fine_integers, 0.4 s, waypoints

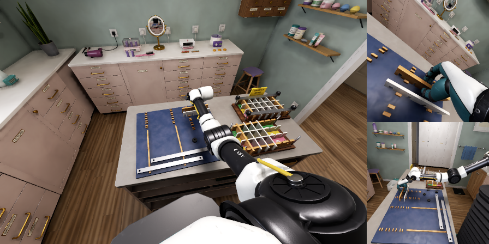R 657 -417 52, 5 -1 -100, 97 -23 5, 18, tips 15 30 124, 23 63 125, 7 63 125, -10 40 66, -21 39 60. Base. Head -26 48. Camera 65 -39 674, 60 -29 -75, -44 -90 0
65725,-41700,5201,24346,19228,459,1796,1469,3045,12437,2315,6335,12539,669,6346,12484,-974,3998,6598,-2101,3925,5957,0,0,0,-4520,8378

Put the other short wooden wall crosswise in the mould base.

65729,-41674,5104,24290,19188,414,866,1469,3545,12437,2415,5836,12540,669,5946,12484,-979,3989,6598,-2074,3927,5958,21,1,2,-4516,8378
